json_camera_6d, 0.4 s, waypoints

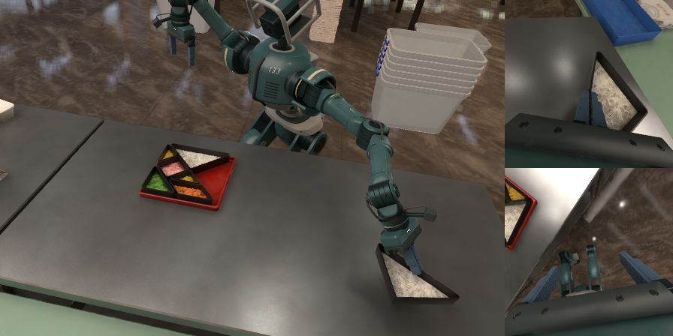R -261 -416 1350, -7 76 65, -66 -53 54, 110. L 412 252 909, 43 90 8, -68 39 -62, 3. Base. Camera 837, 7 -76 -65
{"right": {"position": [-0.261, -0.416, 1.350], "rotation": [-0.747, 0.390, -0.538, -0.661, -0.525, 0.537], "gripper": 0.110}, "left": {"position": [0.412, 0.252, 0.909], "rotation": [0.586, -0.210, -0.782, -0.685, 0.387, -0.617], "gripper": 0.003}, "base": [0.000, 0.000, 0.000]}

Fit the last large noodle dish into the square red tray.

{"right": {"position": [-0.261, -0.416, 1.350], "rotation": [-0.747, 0.390, -0.538, -0.661, -0.525, 0.537], "gripper": 0.110}, "left": {"position": [0.295, 0.192, 0.956], "rotation": [0.465, -0.149, -0.873, -0.835, 0.253, -0.488], "gripper": 0.000}, "base": [0.000, 0.000, 0.000]}
